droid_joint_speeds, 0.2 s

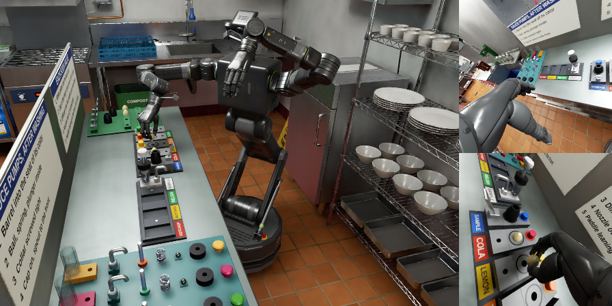R joints 81 60 -77 119 56 -77 60, 479 -237 989, -1 0 -100, 100 0 -1, 20, tips 15 30 124, 25 65 125, 6 66 125, -10 43 56, -22 42 51. L joints 129 43 -83 102 92 -97 60, 439 166 1274, 0 0 -100, -100 0 0, 96, tips 15 12 123, 21 -106 124, 4 -106 125, -13 -107 122, -28 -104 102. Torso joints 304. Base. Camera 1510 761 1705, -75 -43 -50, -50 86 2

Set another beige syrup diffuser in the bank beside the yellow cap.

[-0.09, -0.07, -0.05, -0.02, -0.15, 0.02, 0.07, 0.94, 0.000, 0.000, 0.000, 0.000, 0.000, 0.000, 0.000, 0.000, 0.000, 0.000, 0.000, 0.000, 0.000, 0.000, 0.000, 0.00, 0.01, 0.00, 0.00, 0.00, 0.00, 0.00, 0.00, 0.000, 0.000, 0.000, 0.000, 0.000, 0.000, 0.000, 0.000, 0.000, 0.000, 0.000, 0.000, 0.000, 0.000, 0.000, 0.000, 0.000, 0.000, 0.00]
